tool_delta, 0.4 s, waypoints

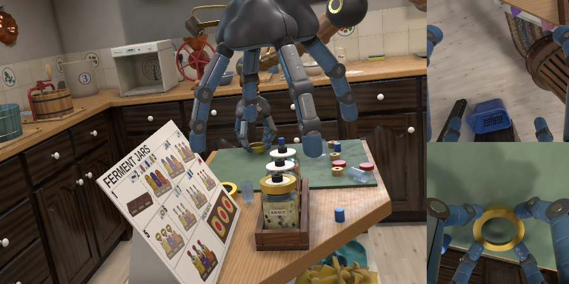R 98 449 1522, 0 100 0, -78 0 62, 72, tips 0 -43 179, 45 1 179, 0 48 179, -47 1 179. L 65 146 577, 0 100 0, -24 0 97, 195, tips 0 110 179, 110 0 179, 0 -110 179, -110 0 179. Base. Camera 491, -4 26 96, 99 14 0

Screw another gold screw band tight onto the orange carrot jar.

R542459457500500450485t500514495i483500494m500481494r519499493 L500499500500500500500 B500500500
